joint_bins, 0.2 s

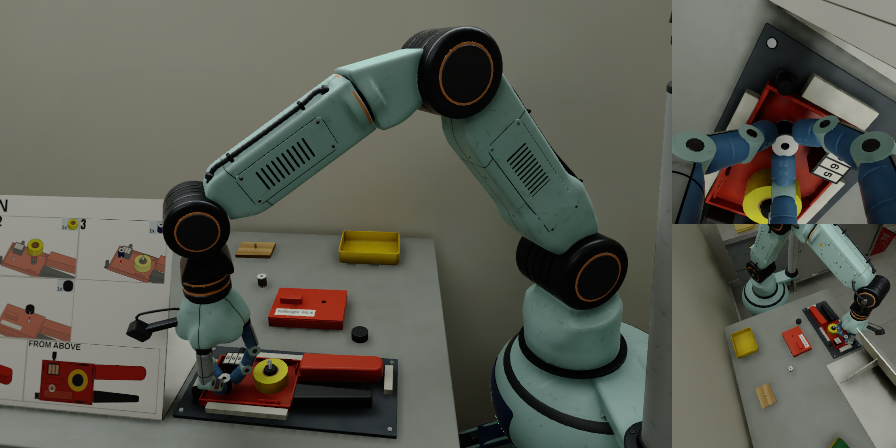R joints -24 21 89 -6 59 117, 471 207 33, 1 0 -100, 0 -100 0, 13, tips 0 -14 146, 13 7 146, -13 7 146. Torso joints 143. Camera 237 656 508, 13 -89 -44, -99 -13 -3

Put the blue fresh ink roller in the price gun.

128 128 128 128 128 128 37 128 124 128 131 130 128 125 130 128 128
